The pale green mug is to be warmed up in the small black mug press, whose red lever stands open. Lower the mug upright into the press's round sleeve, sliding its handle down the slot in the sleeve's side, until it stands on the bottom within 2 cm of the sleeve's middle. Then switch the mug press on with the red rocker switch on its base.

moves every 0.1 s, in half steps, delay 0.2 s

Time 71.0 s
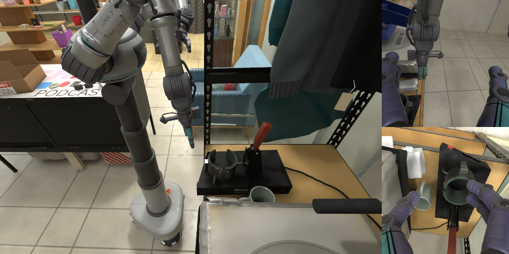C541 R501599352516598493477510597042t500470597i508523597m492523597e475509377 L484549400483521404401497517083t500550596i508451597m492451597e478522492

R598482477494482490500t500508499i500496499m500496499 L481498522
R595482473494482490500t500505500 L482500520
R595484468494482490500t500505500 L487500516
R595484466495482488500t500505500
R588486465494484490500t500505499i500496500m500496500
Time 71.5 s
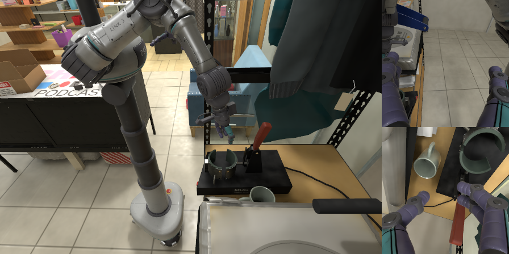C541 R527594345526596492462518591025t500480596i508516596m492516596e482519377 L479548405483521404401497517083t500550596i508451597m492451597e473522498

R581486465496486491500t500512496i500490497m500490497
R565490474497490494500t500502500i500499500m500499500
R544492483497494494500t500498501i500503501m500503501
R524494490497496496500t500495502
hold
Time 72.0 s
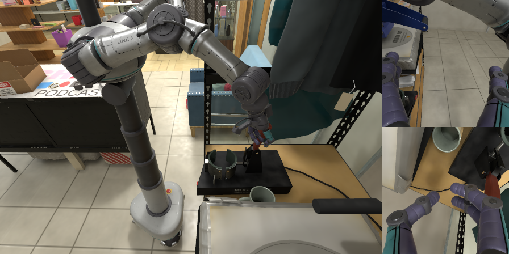C541 R546592337533594491453524585015t500486595i508513596m492513596e487531368 L479549405483521404401497517083t500550596i508451597m492451597e473522498

hold
hold
R500502500 L498502499
R500510500e500510500 L498510499e500510500
R500522500e499522502 L500522500e500522500
R499532502e499532502 L500532500e500534500
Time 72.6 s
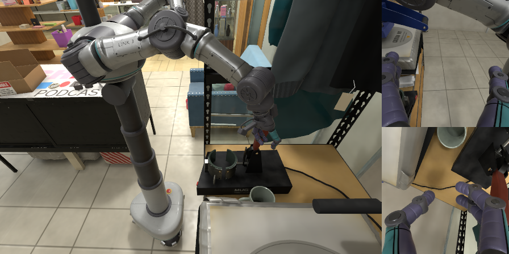C541 R547592337534594491453525584020t500484596i508515597m492515597e487533367 L479549405483521404401497517083t500550596i508451597m492451597e473523498

R499540502e500540500 L500542500e500542500
R500550500e500548500 L500550500e502548501
R500552500e502550501 L498552499e504550500
R500546500e500544500 L498546499e502546501
R498544499e500542500 L499544502e500544500
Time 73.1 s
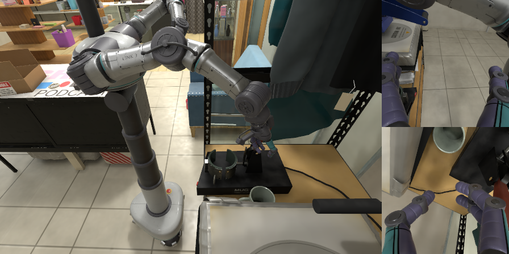C541 R547603337534594491453525585020t500484596i508515597m492515597e487545367 L479560405483521404401497517083t500550596i508451597m492451597e474535498

R498540499e500540500 L499540502e499540502
R500536500e500538500 L500536500e500538500
R500536500e500538500 L500536500e500538500
R498540499e500540500 L498540499e500540500
R498542499e500542500 L498542499e500542500
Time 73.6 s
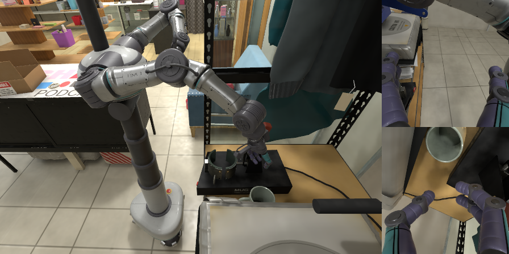C541 R547614337534594491453525585020t500484596i508515597m492515597e487556367 L479571405483521404401497517083t500550596i508451597m492451597e474546498

R500540500e500540500 L500540500e498540499
R500538500e500540500 L500538500e500540500
R500540500e500540500 L500540500e500540500
R500540500e500540500 L500540500e500540500
R500538500e499538502 L498538499e500538500
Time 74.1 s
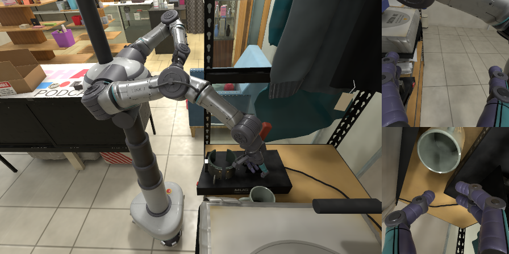C541 R547625337534594491453525585020t500484596i508515597m492515597e487567367 L479582405483521404401497517083t500550596i508451597m492451597e474557498

R498536499e499536502 L498536499e500536500
R497536501e499536502 L499536502e497536501
R500538500e500540500 L499540502e499540502
R500538500e500538500 L500538500e500540500
R500532500e499534502 L500530500e498534499
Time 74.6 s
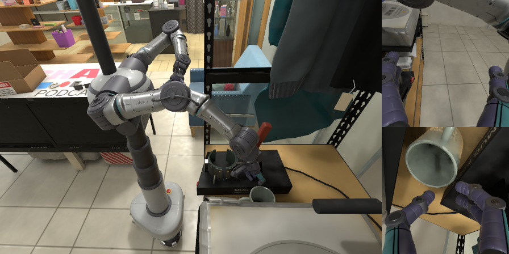C541 R547636337534594491453525585020t500484596i508515597m492515597e487577367 L479593405483521404401497517083t500550596i508451597m492451597e474567498

R500522500e497528501 L498520499e494524499
Re497516501 L498510499
hold
hold
hold
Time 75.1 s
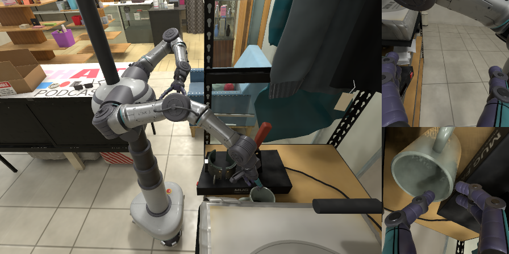C541 R547641337534594491453525585020t500484596i508515597m492515597e487583367 L479599405483521404401497517083t500550596i508451597m492451597e473573498

hold
R500504500498500503500
R501508503495500509500
R504510505491498511500
R504514505490498513500
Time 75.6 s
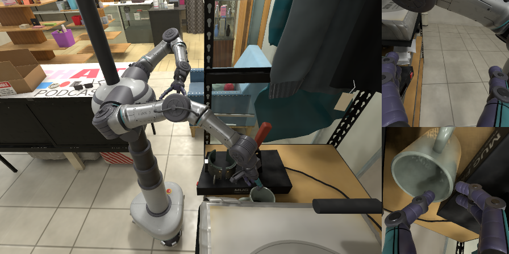C541 R547642337531594490452525584020t500484596i508515597m492515597e488585367 L479599405483521404401497517083t500550596i508451597m492451597e473573498

R503520504492500510500
R501524503t500502500i500498500m500498500
R499524502499500502500t500505500i500495500m500495500
R500520500t500505500i500495500m500495500
R500512500t500505500i500495500m500495500
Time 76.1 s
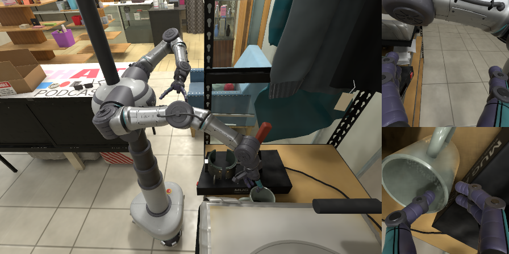C541 R548648338525596485450526583017t500486596i508514597m492514597e489591367 L479599405483521404401497517083t500550596i508451597m492451597e473573498

R500504500t500505500i500495500m500495500
Rt500505500i500495500m500495500
Rt500505500i500495500m500495500
Rt500505500i500494500m500494500
Rt500502499i500499499m500499499
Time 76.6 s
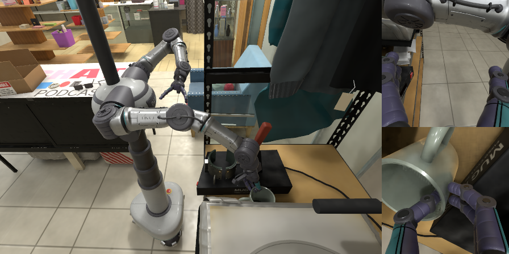C541 R548649338525596485450526582003t500493596i508507597m492506597e489593367 L479599405483521404401497517083t500550596i508451597m492451597e473573498

Rt500515491i500488494m500489494
Rt500526479i500479486m500480486
Rt500530470i500474480m500475481
Rt500529471m500476482
Rt500529472
Ri500474480
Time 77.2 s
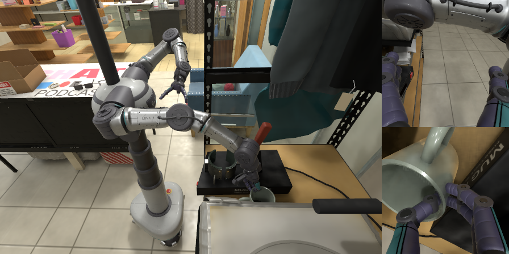C541 R548649338524596485450525583000t500495595i508505596m492504596e489593367 L479599405483521404401497517083t500550596i508451597m492451597e473573498

hold
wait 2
R500496500
hold
hold
R498496499
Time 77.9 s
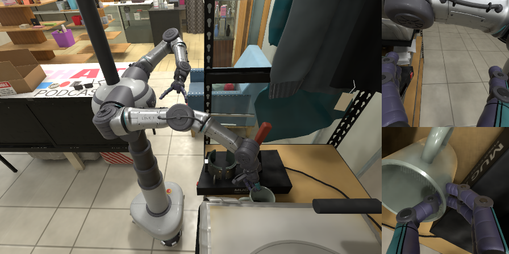C541 R548649338524596485450525583000t500495595i508505596m492504596e489593367 L479599405483521404401497517083t500550596i508451597m492451597e473573498

hold
hold
hold
hold
hold
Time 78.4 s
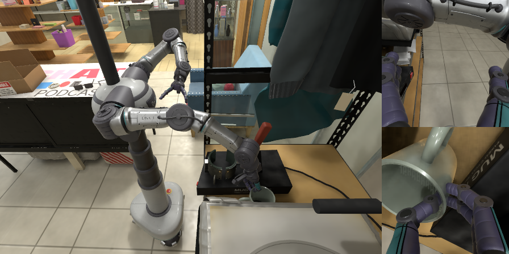C541 R548649338524596485450525583000t500495595i508505596m492504596e489592367 L479599405483521404401497517083t500550596i508451597m492451597e473573498

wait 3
R500480500497502501500
R500458500495504502500
R499436502 L499500502
R498418503497504501500
R500404509499516502500
R500402516500528500500
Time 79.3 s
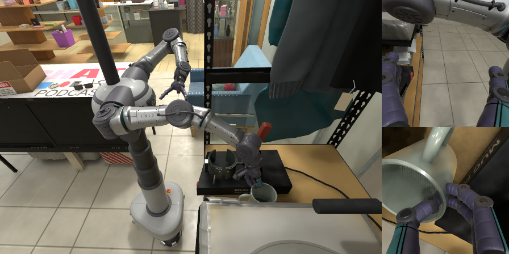C541 R548639338523596483451527583000t500495595i508505596m492504596e488586368 L479599405483521404401497517083t500550596i508451597m492451597e473573498

R498412520498534499500
R495424520498536499500i500473479m500476483
R492442523500536500500
R489460524500536500500
R488474525498536499500
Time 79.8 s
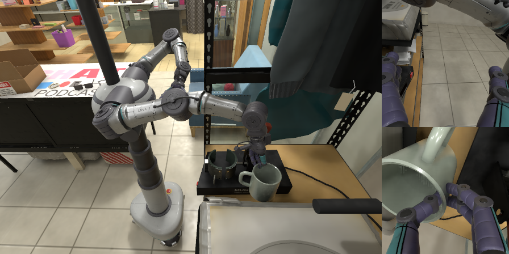C541 R547617342518596477475527593000t500495595i508505596m492504596e487581368 L479599405483521404401497517083t500550596i508451597m492451597e473573498

R485482526497536501500
R483490527499536502500
R483494527500536500500
R483496527500538500500
R482498529500538500500
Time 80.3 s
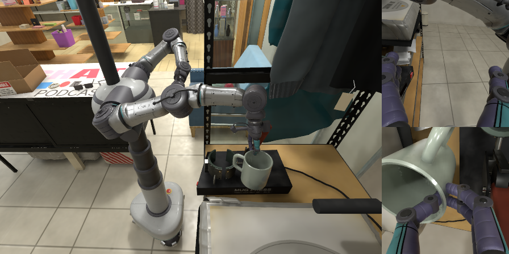C541 R544612349509596473507527596000t500495595i508505596m492504596e486580373 L479599405483521404401497517083t500550596i508451597m492451597e473573498

R482500529498536499500
R480498528497536501500
R481498526499536502500
R483498527500536500500
R482498529500536500500
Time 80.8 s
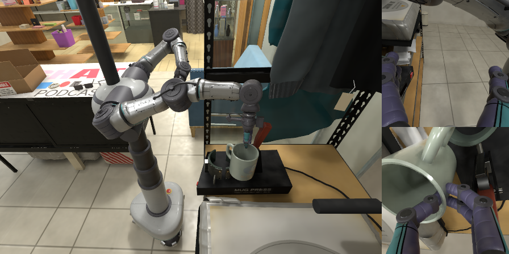C541 R539612356499596471540527588000t500495595i508505596m492504596e485579380 L479599405483521404401497517083t500550596i508451597m492451597e473573498

R482498529499536502500
R481498526499536502500
R482498524500536500500
R482498524500534500500
R485498523500530500500
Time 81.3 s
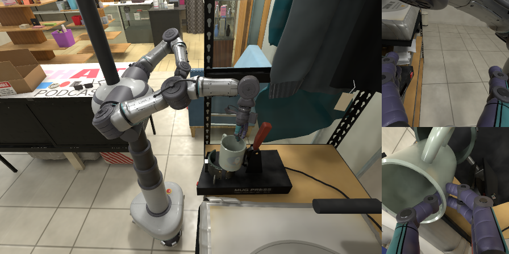C541 R534612364489596473566527570000t500495595i508505596m492504596e485580384 L479599405483521404401497517083t500550596i508451597m492451597e473573498

R489498516499522502500
R492498510499514502500t500528473i500473478m500477484
R495498504
R496498503500502500500
hold
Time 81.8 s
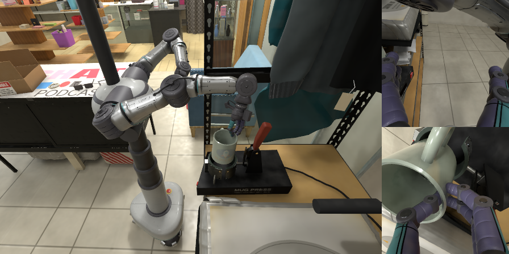C541 R532612368483596476580527554000t500495595i508505596m492504596e484580386 L479599405483521404401497517083t500550596i508451597m492451597e473573498

hold
hold
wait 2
R497500501
hold
hold
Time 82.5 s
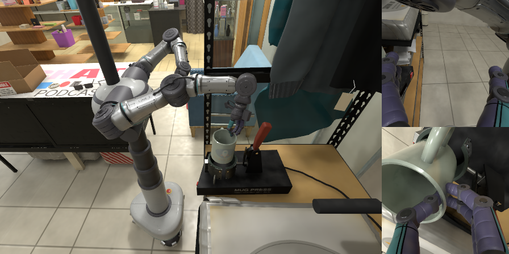C541 R531612368484596476580527554000t500495595i508505596m492504596e484580387 L479599405483521404401497517083t500550596i508451597m492451597e473573498

hold
R497498496505502496500e493478501
R497500496508502493500e484466500
R496504500507500492500
R496510500505500496500
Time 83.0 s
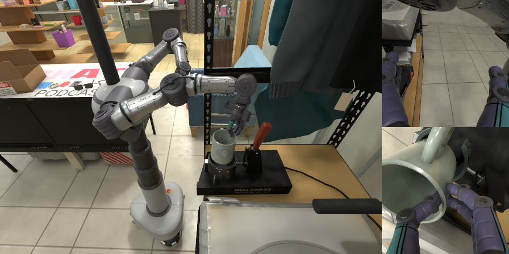C541 R531613368486597479581524554000t500495595i508505596m492504596e482576387 L479599405483521404401497517083t500550596i508451597m492451597e473573498

R497514501e496494500
R500516500
R500516500500500500500
R499518502
R499526502e500502500
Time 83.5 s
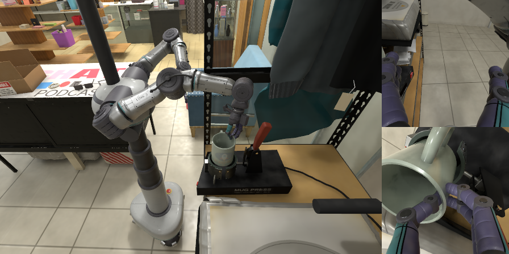C541 R531617368488598482582520554000t500495595i508505596m492504596e482575388 L479599405483521404401497517083t500550596i508451597m492451597e473573498

R499534502e503504499
R500540500e502510501
R499542502t500528474i500473477m500477485e503512502
R499536502
R500528500
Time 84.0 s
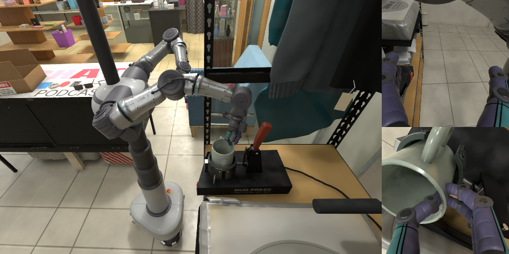C541 R531626368489598482582520554000t500495595i508505596m492504596e482577388 L479599405483521404401497517083t500550596i508451597m492451597e473573498

R500520500
R499516502
R497514501
R498512499
R500506500
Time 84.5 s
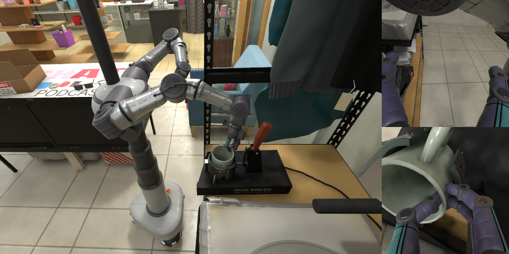C541 R531633369489598482582520554000t500495595i508504596m492503596e483579389 L479599405483521404401497517083t500550596i508451597m492451597e473573498

hold
hold
R497502501
R498504499500500500500t500524482i500478484m500482489
Rt500509495i500492496m500494497
Rt500499500i500501500m500501500
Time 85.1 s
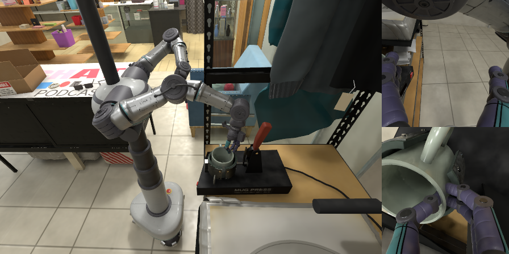C541 R531635369489598482582519554000t500495595i508504596m492503596e483580389 L479599405483521404401497517083t500550596i508451597m492451597e473573498

hold
Ri500502500m500501500
Rt500501499m500501500
Rt500499499i500505501m500503500
Rt500494500i500510502m500508501
Rt500492500i500512502m500508501
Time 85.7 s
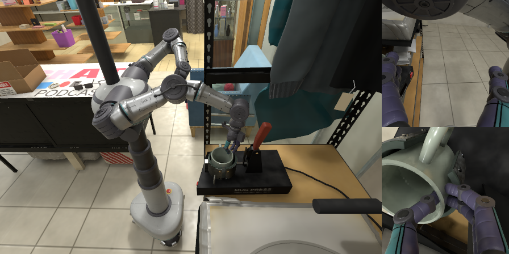C541 R531635368489598482582520554002t500492595i508505595m492505596e483580389 L479599405483521404401497517083t500550596i508451597m492451597e473573498

Rt500494501i500514503m500507501
Rt500498500i500515502m500507501
R502502501i500515502m500507501
Ri500515503m500507501
Ri500514503m500507501
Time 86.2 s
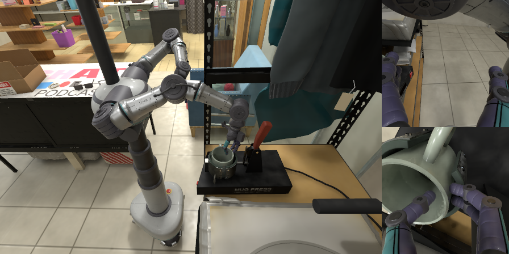C541 R531635368489598482582520554014t500485596i508510594m492511596e483580389 L479599405483521404401497517083t500550596i508451597m492451597e473573498

R502502501i500515504m500507502
Rm500507502
Ri500515504m500507502
R502502501i500516504
R502500501
R503500502i500516504m500506502
Ri500516503
Ri500516503
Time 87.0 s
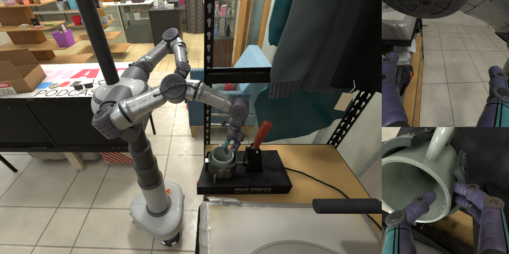C541 R531634368489598482582520554017t500485596i508513596m492515597e483579389 L479599405483521404401497517083t500550596i508451597m492451597e473573498

hold
R502500501i500517502
R502484501m500504501
R500466500501500498500
R485454489503494495500i500501500m500498499e480452498
R464452475507488492500i500489499m500496499e466430499
R443458463511480488500i500487498m500496499e452418501
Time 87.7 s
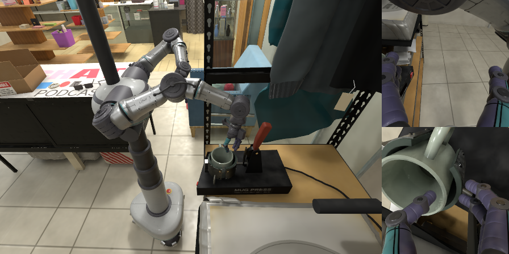C541 R531629368490598482581519555027t500485596i508528599m492519598e481574389 L479599405483521404401497517083t500550596i508451597m492451597e473573498

R430470454516474484500
R425486454517472482500
R428502457517472482500
R434520463514472483500i500499500
R437534469514472483500
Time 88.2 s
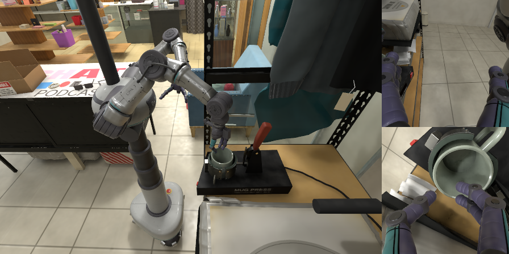C541 R515622358506600494569500572018t500485596i508515597m492515597e467554385 L479599405483521404401497517083t500550596i508451597m492451597e473573498

R441550474517470482500
R445566479517470482500
R450582483514472483500
R456592489514472483500
R463598496513474484500
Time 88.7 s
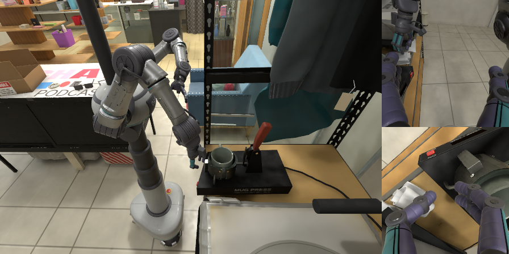C541 R499635351522597512546478586018t500485596i508514597m492514597e461549357 L479599405483521404401497517083t500550596i508451597m492451597e473573498

R469598499512478486500
R478586499510482487500
R487570499508486490500
R504546497506492494500
R516524495
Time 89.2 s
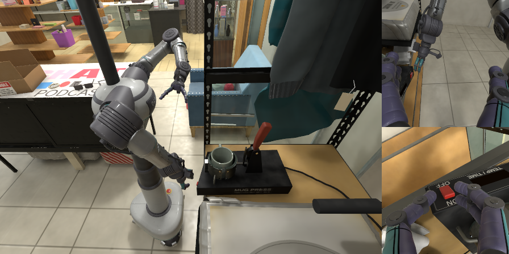C541 R491659350531591528524464590018t500485596i508514597m492514597e457572323 L479599405483521404401497517083t500550596i508451597m492451597e473573498

R519508495
R518500496500500500500
R516496495
R514496496
R508496498
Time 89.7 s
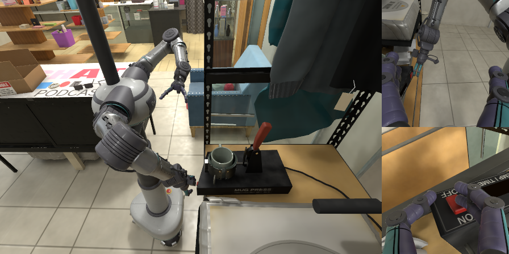C541 R495664349531590531521462590018t500485596i508514597m492514597e460576324 L479599405483521404401497517083t500550596i508451597m492451597e473573498

hold
hold
R489500503
R473500508t500498501i500502500m500502500
R452490512t500494501i500506500m500505500
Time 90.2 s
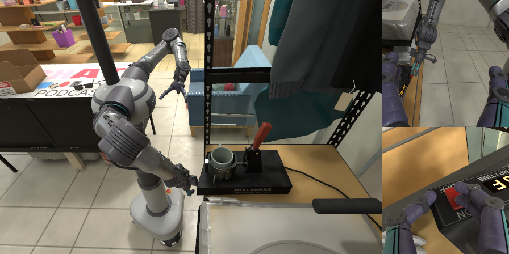C541 R496663349531590531521462590018t500485596i508514597m492514597e460575324 L479599405483521404401497517083t500550596i508451597m492451597e473573498

R441478515t500491500i500509500m500509500e446492474
R439470519t500489500i500511500m500511500e441484479
R442466518t500489500i500511500m500512500
R455470514t500488500i500512500m500512500
R470480508t500488500i500512500m500512500
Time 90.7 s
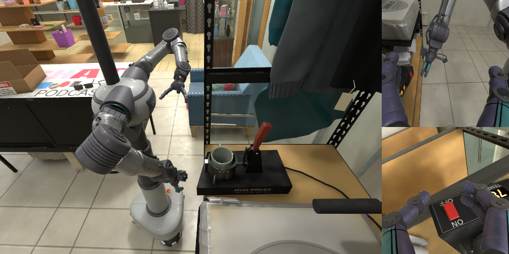C541 R482659353532590531521462590037t500475596i508524597m492524597e447572318 L479599405483521404401497517083t500550596i508451597m492451597e473573498

R485490503t500488500i500512500m500512500
Rt500489500i500512500m500512500
Rt500489499i500512499m500511499
Rt500491499i500509499m500509499
hold
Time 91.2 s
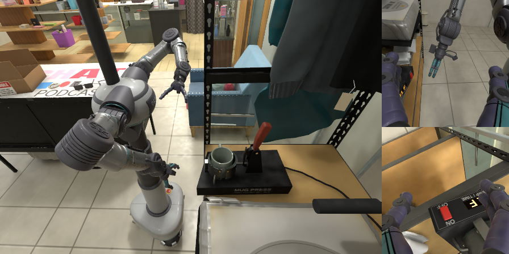C541 R477655354531590531521462590073t500457597i508542597m492542597e443570319 L479599405483521404401497517083t500550596i508451597m492451597e473573498

Rt500497500
hold
R502500501
hold
hold
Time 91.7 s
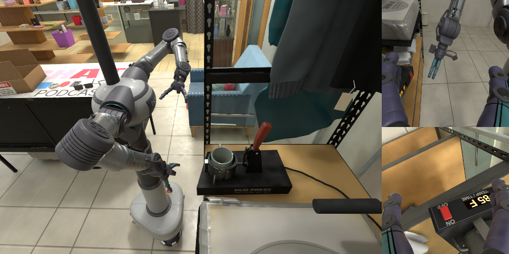C541 R477655354531590531521462590083t500450596i508549596m492549596e443570319 L479599405483521404401497517083t500550596i508451597m492451597e473573498

hold
hold
hold
hold
hold
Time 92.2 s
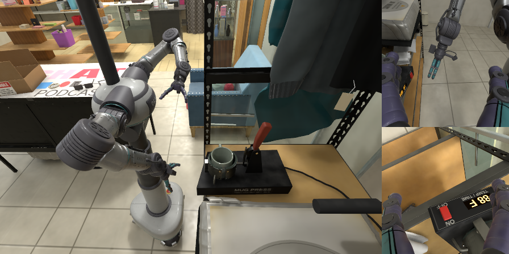C541 R477655354531590531521462590083t500450596i508549596m492549596e443570319 L479599405483521404401497517083t500550596i508451597m492451597e473573498

hold
hold
hold
hold
hold
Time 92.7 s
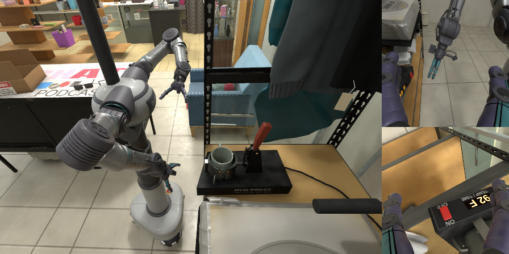C541 R477655354531590531521462590083t500450596i508549596m492549596e443570319 L479599405483521404401497517083t500550596i508451597m492451597e473573498

hold
hold
hold
hold
hold
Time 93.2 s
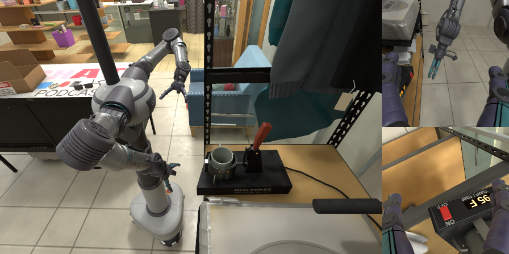C541 R477655354531590531521462590083t500450596i508549596m492549596e443570319 L479599405483521404401497517083t500550596i508451597m492451597e473573498

done
